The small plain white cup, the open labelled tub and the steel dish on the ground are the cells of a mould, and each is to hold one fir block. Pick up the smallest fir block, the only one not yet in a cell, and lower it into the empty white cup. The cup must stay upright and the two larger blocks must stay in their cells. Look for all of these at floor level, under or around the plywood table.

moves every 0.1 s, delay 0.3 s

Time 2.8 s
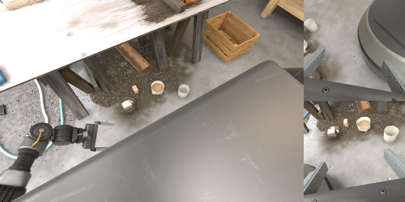C564 R566686310448559562579504562110e636594271 L447691289579561512489532406110e391626225

hold
R500501500 L500501500
R500505500e500505500 L500505500e500505500
R500510500e500510500 L500510500e500511500
R500515500e500515500 L500515500e500516500
R500519500e500519500 L500519500e500519500
R500524500e499523499 L500524500e501522501
R500528500e498526498 L500528500e502523502
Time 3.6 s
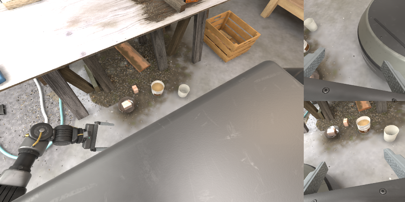C564 R566687310448559562579504562110e636595270 L447691289579561512489532406110e391627225

R500525500e499525499 L500525500e501522501
R500521500e500522500 L500521500e500521500
R500521500e500521501 L500521500e500521500
R500520500e500521501 L500520500e500521500
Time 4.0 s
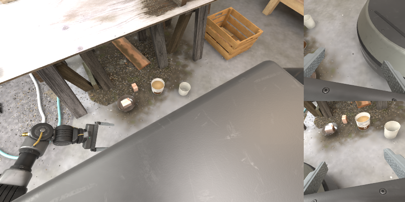C564 R566688310448559562579504562110e636596270 L447693289579561512489532406110e392628226

R500521500e500521500 L500521500e500521500
R500520500e500521500 L500521500e499521500
R500521500e500522500 L500522500e500521500
R500521500e500521500 L500521500e500521500
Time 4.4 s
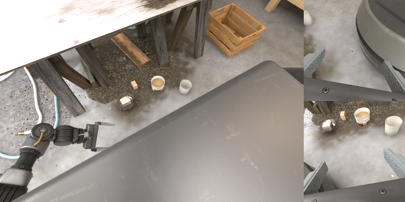C564 R566688310448559562579504562110e636596270 L447693289579561512489532406110e392628226

R500521500e500521500 L500520500e500521499
R500521500e500521500 L500521500e500521500
R500521500e500521500 L500521499e500521499
R500521500e500521500 L500521500e500521500
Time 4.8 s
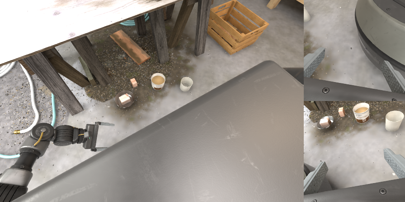C564 R566688310448559562579504562110e636595270 L447693289579561512489532406110e392627226

R500520500e501521500 L500520500e500521500
R500520500e501521500 L500521500e500522500
R500522500e500522500 L500522500e500522500
R500522500e500522500 L500521500e500522500
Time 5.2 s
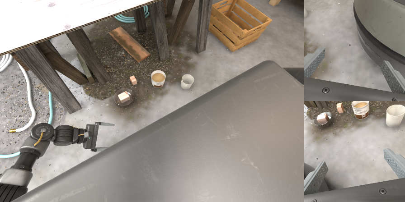C564 R566688310448559562579504562110e636595270 L447693289579561512489532406110e392627226

R500523500e500523500 L500522500e500522500
R500521500e500521501 L500521500e500522500
R500521500e500521500 L499522500e500521500
R500520500e500520500 L500520500e500521500
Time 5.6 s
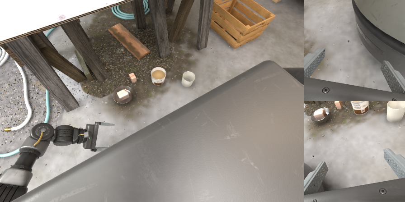C564 R566688310448559562579504562110e636595270 L447693289579561512489532406110e392627226

R500518499e501519501 L500518500e499521499
R500514500e503516502 L500514500e498520498
R500509500e502510501 L500509500e498513498
hold
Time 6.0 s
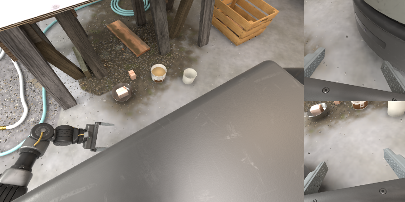C564 R566688310448559562579504562110e636596270 L447693289579561512489532406110e392628226

hold
hold
hold
hold
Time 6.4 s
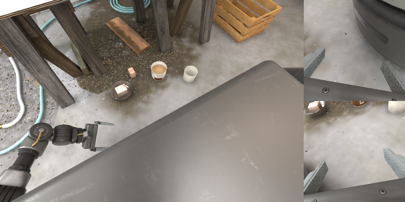C564 R566686310448559562578504562110e637594271 L447691289578561512489532406110e391626225

R500500500
R500499500e502501502 L500500500e499504499
Re504503503 Le497508497
Re505504504 Le496512496
Re506505505 L500499500e495514496
Re506506506 Le495516496
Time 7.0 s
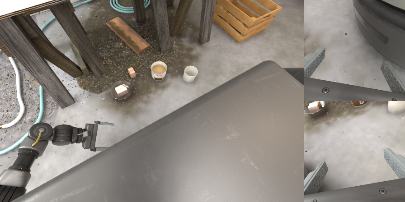C564 R566685310448559562579504562110e637593271 L447689289579561512489532406110e391626225

Re506506507 Le494517496
Re506506507 Le494517497
Re506507507 L500500500e495518498
Re505507506 Le495517498
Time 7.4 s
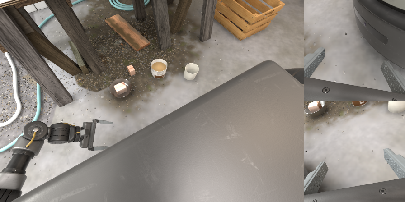C564 R566678310448559562579504562110e639588273 L447683289578561512489532406110e389625224

Re504506506 Le495514499
R500501500e503505505 Le496511500
Re502504503 L500501500e498509500
Le499506500
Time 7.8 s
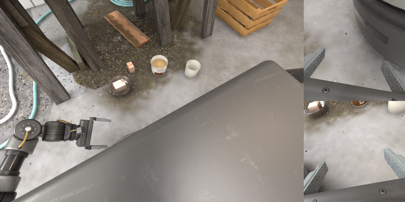C564 R566669310448559562579504562110e642582276 L447674289578561512489532406110e387624222

hold
hold
hold
hold
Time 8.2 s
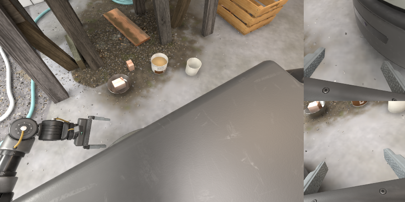C564 R566666310448559562579504562110e642580277 L447671289578561512489532406110e386623222

R489501509500501500496e496509509
R478502519500501500489e492517513
R469503528500501499500
R464503532500502499493
R460503536500502499500
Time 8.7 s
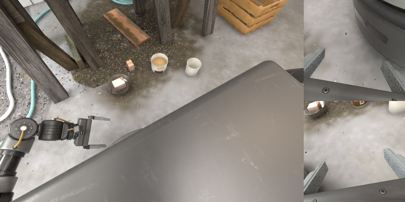C564 R562667314449559563579504561099e641584280 L447671289579561512489532406110e386623222

R459503537500502499494
R459503537
R459504536500502500495
R460504536500502500500
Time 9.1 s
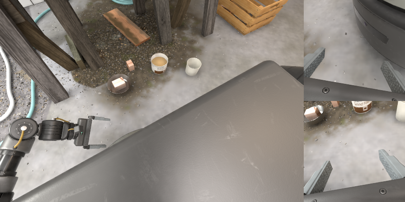C564 R546668328452559564581502559086e634596282 L447671289579561512489532406110e386624222

R460504536500502499495
R459504538
R460505537500502499496
R460505537
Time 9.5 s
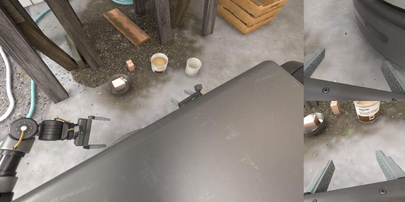C564 R529670343454559566583502556076e622611287 L447671289579561512489532406110e386623222

R460505536499502500496
R460505537499502500500
R459506537500502500497
R460506537
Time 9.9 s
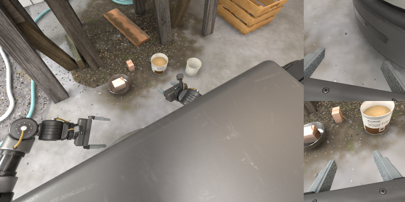C564 R514672356456560567584501555068e610621293 L447671289578561512489532406110e386624222

R461506536500501499500
R461506537500502499500
R460507536500502499496
R460507537500502500500
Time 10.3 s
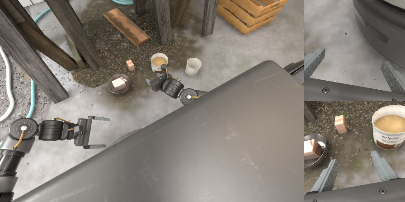C564 R496675374458560568585501552065e588630305 L447671289578561512489532406110e386623222

R461507537
R463507535499502500500
R466506532
R472505526500501500500
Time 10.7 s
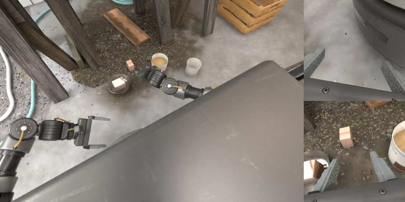C564 R479678389460560569587500550061e567632314 L447671289578561512489532406110e386624222

R481504519
R490503510
hold
hold
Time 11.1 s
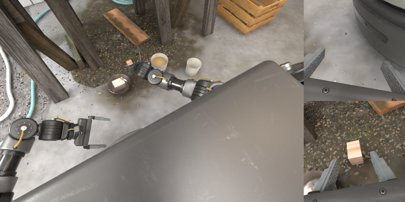C564 R467680400461560570588500548061e551629320 L447671289579561512489532406110e386624222

hold
R497507507
R494513514500501500496
R491517518
R491517518500500500495
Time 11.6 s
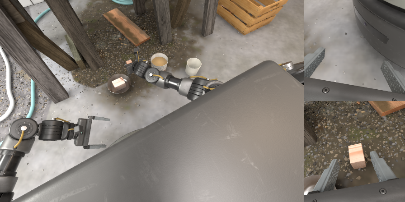C564 R466681401461560570588500548061e549629321 L447671289579561512489532406110e386624222

R492515517
R494512513
R496507507
hold
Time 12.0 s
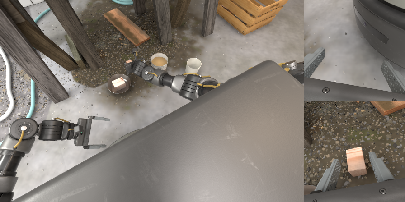C564 R463688408462560570588500548056e538625324 L447671289579561512489532406110e386623222

hold
R500500500500500500471
hold
hold
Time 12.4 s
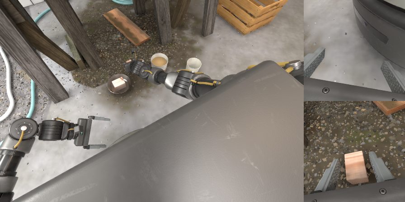C564 R461690411461560570588500548056e534623325 L447671289579561512489532406110e386624222

hold
hold
hold
hold
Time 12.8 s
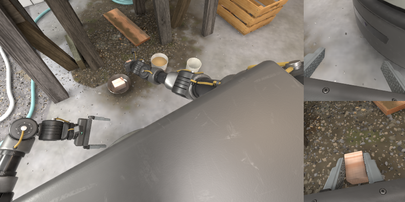C564 R461691411462560570588500548035e534623325 L447671289579561512489532406110e386624222

R500499500500500500490
hold
R501500500
hold
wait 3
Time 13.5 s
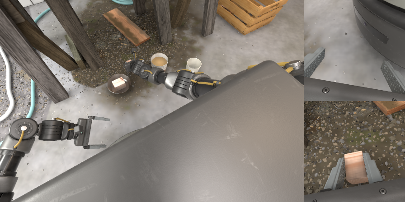C564 R461691411462560570588500548035e534623325 L447671289579561512489532406110e386624222

R504486500500501500500
R509471500e526507498
R515457500500502500500
R521451499500503500500
R528450499500503500500
R536456499500504500500
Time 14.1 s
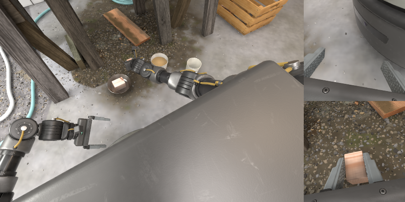C564 R464683411462561570588500547035e543625325 L447671289579561512489532406110e386624222

R545467499500505500500
R552478498500505500500e544501492
R556489498500505500500e544501488
R559496498500506500500e544499486
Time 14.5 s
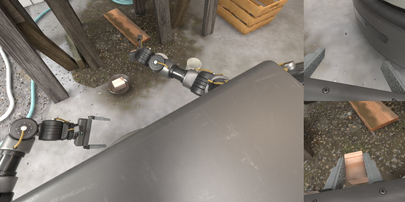C564 R476664410466561572591500542035e560625325 L447671289579561512489532406110e386624222

R560500498499506500500e543497486
R560500498498505499500e542495486
R559500498498505499500
R559500498497505499500
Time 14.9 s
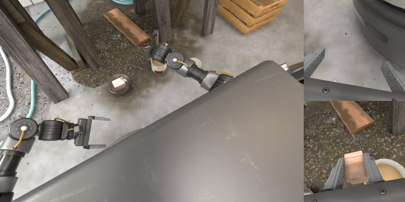C564 R500660409472561574594500535035e579625320 L447671289579561512489532406110e386624222

R559501497496505499500
R559500497495505499500
R559502498494505498500e532485490
R559504498494505498500e528485491
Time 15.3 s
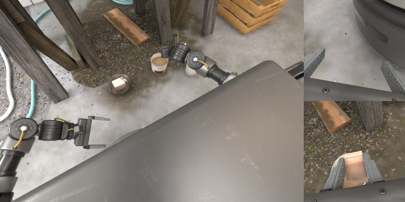C564 R521659409477563574596500529035e591622316 L447671289579561512489532406110e386623222

R557509498493505498500e526485492
R553512497493504498500e522485495
R542513498494503499500
R529510499495503499500
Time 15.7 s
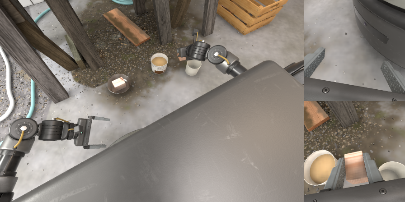C564 R545660408483569571597500523035e605616312 L447671289579561512489532406110e386624222

R516506500
hold
hold
hold
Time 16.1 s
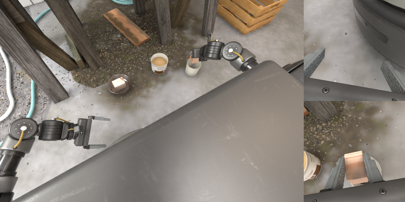C564 R564665407488575565598500518035e612611310 L447671289579561512489532406110e386623222

R500510500
R500520499
R499527499
R500528500
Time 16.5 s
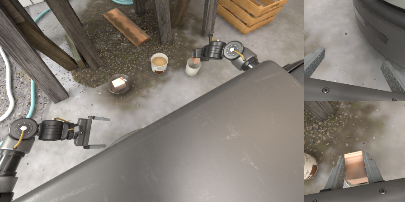C564 R564666407489576565598500517035e612611310 L447671289579561512489532406110e386623222

R500529500
R500528500
R500524500e489510497
R500520500e490509497
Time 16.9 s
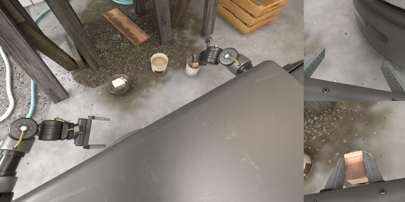C564 R564677407489576564598500517035e609615309 L447671289579561512489532406110e386623222

R500515499
R500510499500500500510
R500505500500500500504
hold
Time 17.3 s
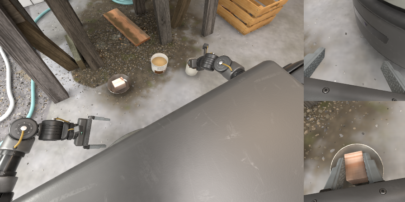C564 R564687407489576565598500517035e605618308 L447671289579561512489532406110e386624222

hold
hold
hold
R500489499
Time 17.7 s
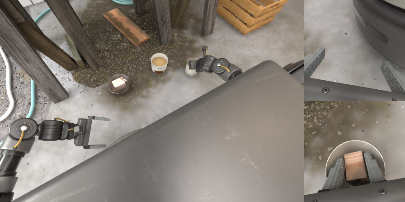C564 R564689407489576565598500517039e604619308 L447671289579561512489532406110e386624222

R500478497
R501470496
R501469494501500500500
R502463490505500501500e520489487
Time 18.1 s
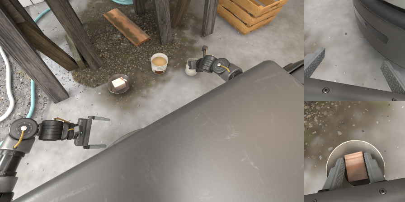C564 R564686407488575565598500517039e606617308 L447671289579561512489532406110e386623222

R503461483508500501500e524489478
R504463480510500502500e525489474
R504466480510500502531e523489474
R503473483509500502500e517492477
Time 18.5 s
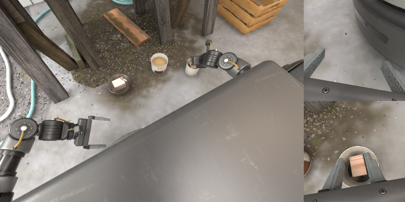C564 R565672403488573568598500517039e615613303 L447671289579561512489532406110e386624222

R502480488506500501500e510495483
R501490494504500500500e505498491
Re501500496
hold
